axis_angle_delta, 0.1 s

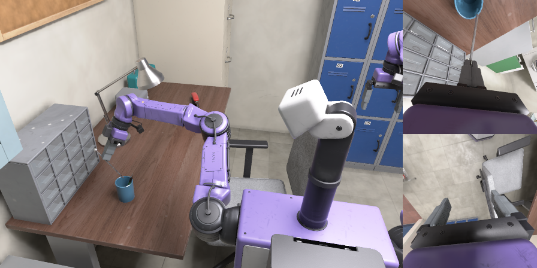R 518 -246 1183, 0 0 -100, 0 100 0, 94. L 339 679 970, -37 37 -85, -78 -62 8, 4. Camera -494 156 1670, 82 16 -55, 20 -98 0

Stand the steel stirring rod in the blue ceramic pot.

right position: 0.0 0.0 0.0
left position: 2.0 0.5 0.0; rotation: 0.83 0.33 0.45 11.1; gripper: 0.0
